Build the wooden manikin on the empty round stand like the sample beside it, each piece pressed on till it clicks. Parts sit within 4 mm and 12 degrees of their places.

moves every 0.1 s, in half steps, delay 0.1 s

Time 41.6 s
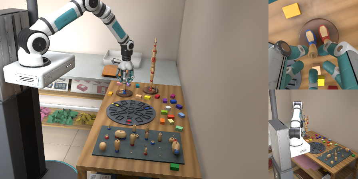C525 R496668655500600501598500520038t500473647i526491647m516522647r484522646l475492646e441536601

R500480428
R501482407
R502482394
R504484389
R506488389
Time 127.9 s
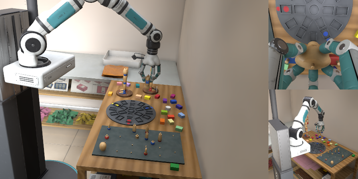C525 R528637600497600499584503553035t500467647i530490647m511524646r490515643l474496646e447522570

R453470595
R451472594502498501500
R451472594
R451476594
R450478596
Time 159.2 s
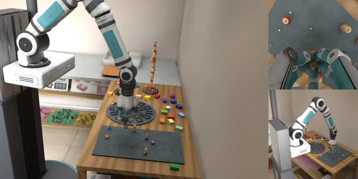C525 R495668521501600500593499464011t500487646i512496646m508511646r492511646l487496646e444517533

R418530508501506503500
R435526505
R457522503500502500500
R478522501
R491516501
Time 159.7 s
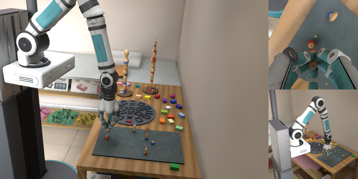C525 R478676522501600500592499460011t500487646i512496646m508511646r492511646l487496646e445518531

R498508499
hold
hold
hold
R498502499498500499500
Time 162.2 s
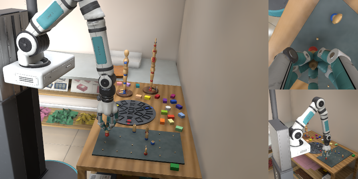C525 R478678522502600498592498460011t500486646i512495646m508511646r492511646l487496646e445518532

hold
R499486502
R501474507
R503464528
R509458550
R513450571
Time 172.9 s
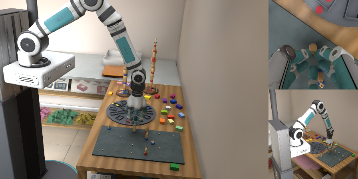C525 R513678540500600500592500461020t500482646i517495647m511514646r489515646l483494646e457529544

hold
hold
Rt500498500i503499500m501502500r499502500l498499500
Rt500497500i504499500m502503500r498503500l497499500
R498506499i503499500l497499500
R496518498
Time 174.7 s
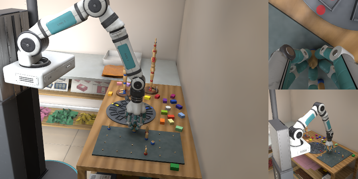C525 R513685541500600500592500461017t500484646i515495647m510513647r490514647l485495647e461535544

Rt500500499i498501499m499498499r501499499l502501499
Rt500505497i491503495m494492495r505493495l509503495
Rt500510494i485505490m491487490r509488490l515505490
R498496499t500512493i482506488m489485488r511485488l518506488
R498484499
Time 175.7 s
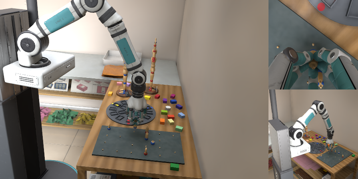C525 R514676538500600500595500467011t500487646i513496646m508511646r492511646l487496646e457529542

R520462467500468500500
R523468466500468500500
R526474465500466500500
R527476464500466500500
R527484462500468500500
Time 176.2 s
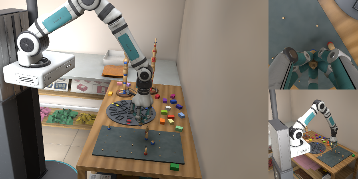C525 R521668529500600500600500498011t500487646i513496646m508511646r492511646l487496646e455528538

R532490461500468500500
R534498462500466500500
R533504464499466497500
R533514468499466497500
R532522470500468500500
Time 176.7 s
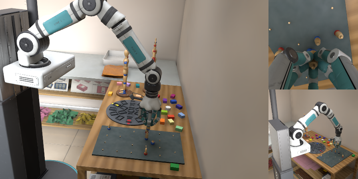C525 R531669518500600500594500533011t500487646i513496646m508511646r492511646l487496646e459534533

R528530475500476500500
R523534482500486500500
R513530490500494500500
R503524497
R498512499499500497500
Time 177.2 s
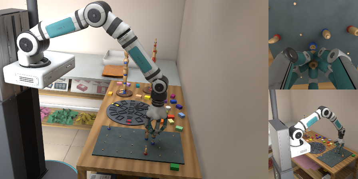C525 R536677515499600500591501542011t500487646i513496646m508511646r492511646l487496646e464544531

hold
Rr509486490
R498498499
R498500499
R496504498502500501500
R497508497
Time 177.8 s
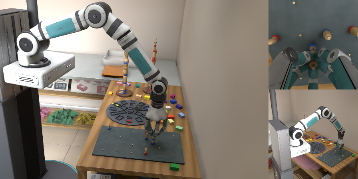C525 R536678515500600500591500542011t500487646i513496646m508511646r492511646l487496646e464544531

R497510497502500501500
R496510498
R496510498
R498510499
R496512498
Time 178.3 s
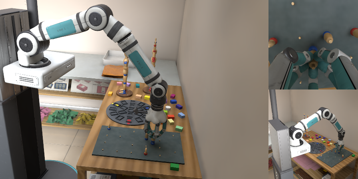C525 R536681515499600501591500542011t500487646i513496646m508511646r492511646l487496646e465547530

R496516500
R494522499
R493524501
R491524501
R494522499
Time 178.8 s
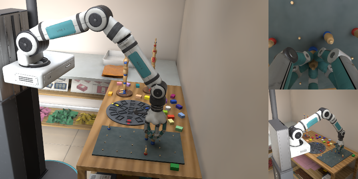C525 R536682515500600501591499542011t500487645i513496646m508511646r492511645l487496646e466547530

R496510500
R496498498
R498490499
R498482499
R496478500m490486489r510486490l517506489
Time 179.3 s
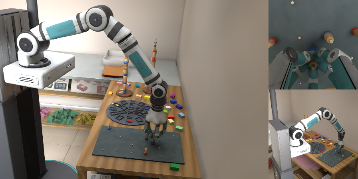C525 R536680515499600501591500542011t500487645i513496646m508511646r492511646l487496646e465546530

R496480498
R498488499
hold
hold
R496498498
R498490499
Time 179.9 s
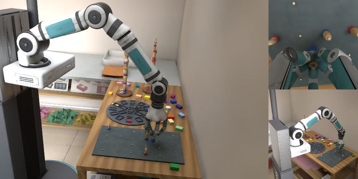C525 R536678515499600501591500542011t500487645i513496646m508511646r492511646l487496646e464544531

R499478502
R503466512500498500500
R512456529500496500500
R514448549500494500500
R510438567500488500500
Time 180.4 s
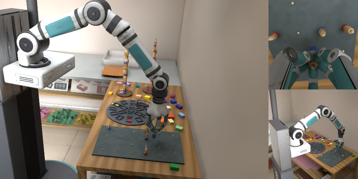C525 R538670520499600501590500544011t500487645i513496646m508511646r492511646l487496646e462539534

R503436580500482500500
R495438587500480500500
R488444588502478501500
R482446588502476501500
R477450590502476501500
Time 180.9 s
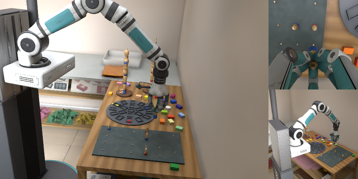C525 R537654543499600501581500559011t500487645i513496646m508511646r492511646l487496646e456528546

R472452590501476498500
R470456591501476498500
R467458592502476501500
R465460592501476503500
R463460591500476500500
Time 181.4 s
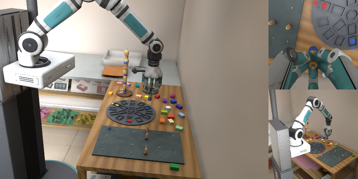C525 R530642568499600501565500576011t500487645i513496646m508511646r492511646l487496646e447519558

R461462590500476500500
R459464591502478501500
R459464591502478501500
R457466590502476501500
R457466590502476501500
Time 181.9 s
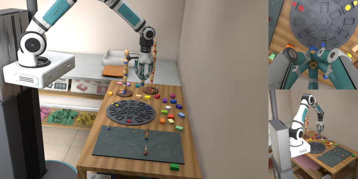C525 R519632594499600500547500588011t500487645i513496646m508511646r492511646l487496646e438513567

R457466590500476500500
R455466590500476500500
R455466590502476501500
R457464590502476501500
R457464590502478501500
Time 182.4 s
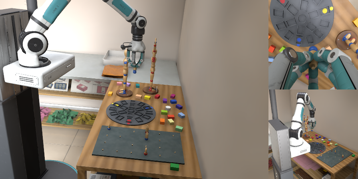C525 R507623622499600500523500597011t500487645i513496646m508511646r492511646l487496646e431510575

R457464590500480500500
R458464588500482500500
R463464582502488501500
R470466570502494501500
R478478551
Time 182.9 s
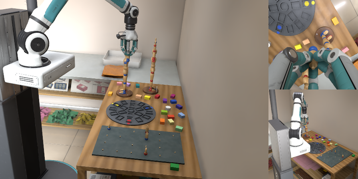C525 R497614645499600500509500600011t500487645i513496646m508511646r492511646l487496646e426511583

R487494531
R494510515
R498522504
R498520499
hold
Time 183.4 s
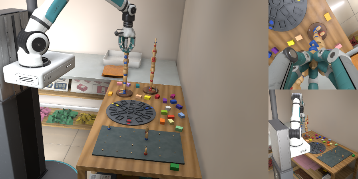C525 R495616650499600500509500600011t500487645i513496646m508511646r492511646l487496646e427513586

hold
hold
R496504498501500498500
R494508498502498496500
R494510498
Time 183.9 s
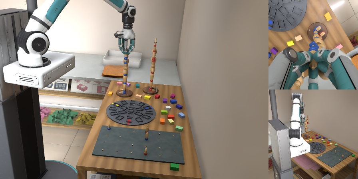C525 R495618650500600501509499600011t500487645i513496646m508511646r492511646l487496646e426513586

R496508498501500498500
R498510499
R498510499
R497514497
R497516497
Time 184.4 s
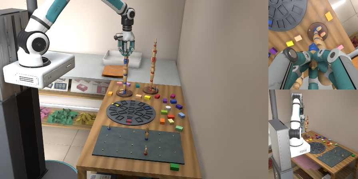C525 R495621650501600501509499600011t500487645i513496646m508511646r492511646l487496646e427513586

R497520497
R496524498
hold
R496520498
R496508498
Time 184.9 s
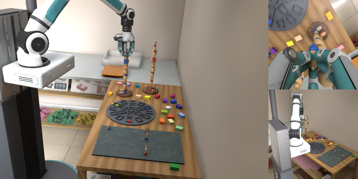C525 R495621650501600501509498600011t500487645i513496646m508511645r492511645l487495646e427514586

R496498498
R498492499
R499490497
hold
hold
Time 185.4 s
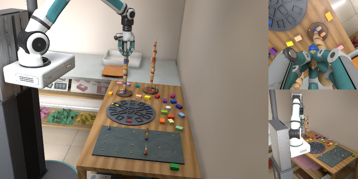C525 R495621650500600501509499600011t500487645i513496646m508511645r492511646l487496646e427513586

hold
Rt500506497i491503495m495493495r505493495l509503495
R496494498t500499500i499500500m500499500r500499500l501500500
Ri501500500m500501500r500501500l499500500
R497490497
R497478497t500500499i500500499m500500499r500500499l500500499
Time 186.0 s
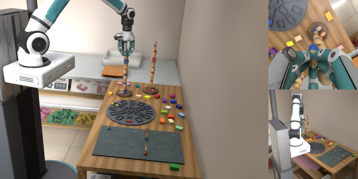C525 R495620650501600501509499600015t500485646i515495647m509513646r491513646l485495647e427513586

R498466499t500499499i501500499m501500499r499500499l499500499
R499458497t500498500i502499500m501501500r499501500l498499500
R499460491t500498501m502502501r498502501
R507472468t500498501i502499501l498499501
R513486445500502500500m501502501
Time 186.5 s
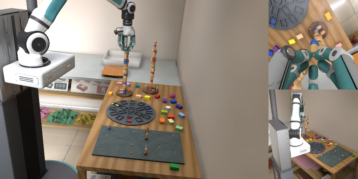C525 R496611647501600501509499600018t500483646i516495646m510514646r490514646l484494646e424510582

R517500420500504500500
R521508405498504499500i501500500l499500500
R520518398498506499500
R519524399500508500500
R518528401500508500500
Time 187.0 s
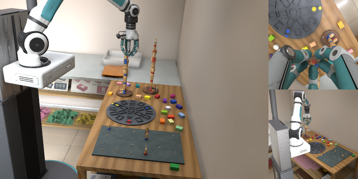C525 R502615620501600501515499599020t500482646i517494646m511515647r490514646l483494646e424506572

R517530400500508500500
R517534400498510499500
R516536402498510499500
R513538403500508500500
R513538403500508500500
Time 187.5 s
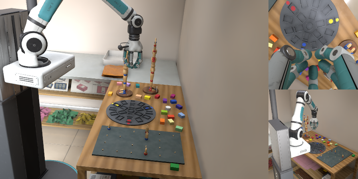C525 R506624596500600501522499598020t500482646i517494646m511515647r490514646l483494646e427505564

R515540404498508499500
R515542404498508499500
R514544406498510499500
R512544405498510499500
R512546405500508500500
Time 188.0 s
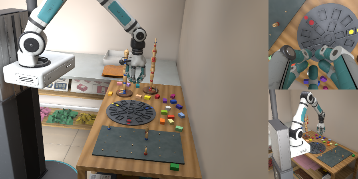C525 R511636569500600501530499595020t500482646i517494646m511515647r490514646l483494646e434508556

R514546406500508500500
R513546408498508499500
R513546408498508499500
R513548408498510499500
R515548409498510499500
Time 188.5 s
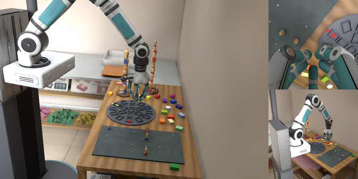C525 R516651542500600500539500592020t500482646i517494646m511515647r490514646l483494646e444515546

R513548408500508500500
R515548409500508500500
R515550409498508499500
R515550409498508499500
R515548409498508499500
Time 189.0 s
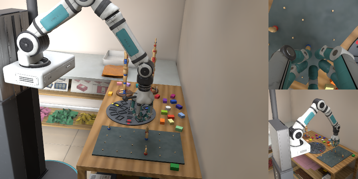C525 R521666517499600500546500589020t500482646i517494646m511515647r490514646l483494646e453526533

R516548411498508499500
R517546416
R516542422501502498500
R512532436501502498500
R510524452
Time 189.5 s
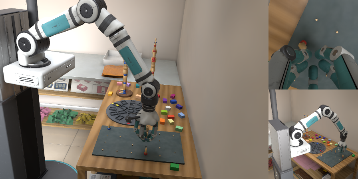C525 R525676497499600501549499587020t500482646i517494646m511515647r490514646l483494646e459540521

R505522474
R501522492498500499500
R498514499
hold
hold
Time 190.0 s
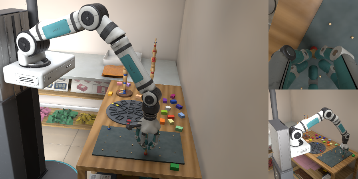C525 R526681494500600500549500587020t500482646i517494646m511515647r490514646l483494646e461544519

R498498504500486500500t500497500i502499500m501502500r499502500l498500500
R498500504500474500500i503499500m502502500r498503500l497499500
R499508502500480500500
R497516501
R497524501
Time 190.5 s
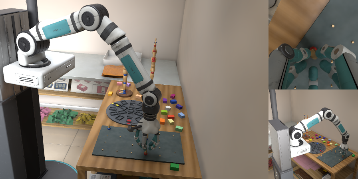C525 R526684494499600500537500593025t500479646i520494646m512517647r488517646l480493646e461545519

R498526499
R498526499
R498524499
R500518500499500497500
R497512501
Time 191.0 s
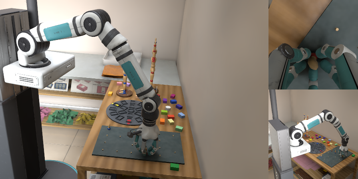C525 R526690494500600500537500593026t500479646i520493646m512517647r488517647l480493647e463550518

hold
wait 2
Rt500502500i497501500m498497500r502497500l503501500
Rt500504500i496501500m497496500r503496500l505502500
Ri495501500m497496500r503496500
Rt500504501i495502500m497496500r503496500l505502500
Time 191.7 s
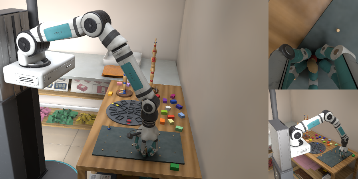C525 R526691495500600500537500593020t500482646i518494647m511514647r489515647l483494647e463551519

Rt500504501i495502500m497496500r503496500l505502500
Rt500504500i495502500m497496500r503496500l505502500
Rt500504500i495502500m496495500r503495500l506502500
Rt500502499i498500499m499498499r501498499l502500499
R498500499t500506497i492502495m495493495r505493495l509502495
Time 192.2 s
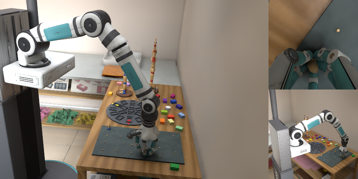C525 R526690495500600500537500593011t500486648i513496648m508511648r492511648l487496648e463550519

Rt500511493i485505490m491487489r509488490l515505489
Rt500514491i481506487m488484487r511485488l519506487
Ri482506489r510487490
R498492499l515505490
R498478499i484504491r509488491
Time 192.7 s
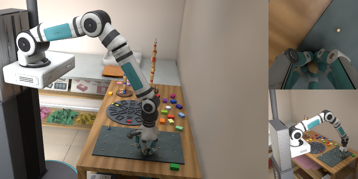C525 R526691495500600500537500593007t500487646i511497645m507510647r494508645l490497645e463550519

R498466504
R497462512
R498458530
R500450550
R503450569
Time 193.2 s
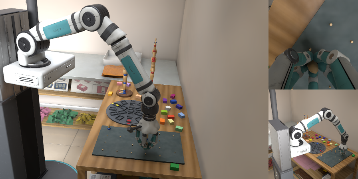C525 R526681499501600500537500593007t500487646i511497646m507510647r494509645l489497645e461541523

R504454582
R506466592
R508476597i484504490m488484487l515504491
R507490596
R506502592502500501500
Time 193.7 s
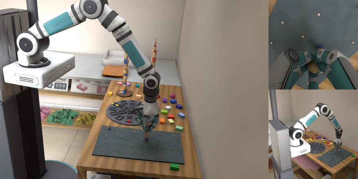C525 R528672523501600499537501593007t500487646i511497646m507510647r494509645l489497646e460534537

R505510579
R505516559
R501520538
R499520517
R498514504
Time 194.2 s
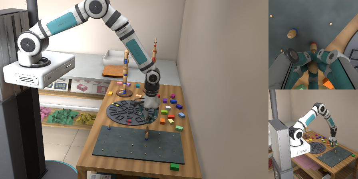C525 R530676540500600500537500593007t500487646i511497646m507510647r494509645l489497646e462537544

R498506499m488483486r509489491
hold
hold
R496500494498500499500
R496502489
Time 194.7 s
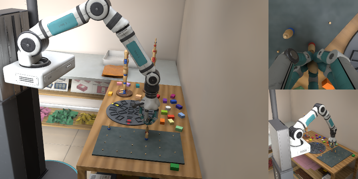C525 R530678540500600499537501593007t500487646i511497646m507509647r494509645l489497646e463538544

R497502492499500497500
R499502497
R498504499
R498508499
R498510499
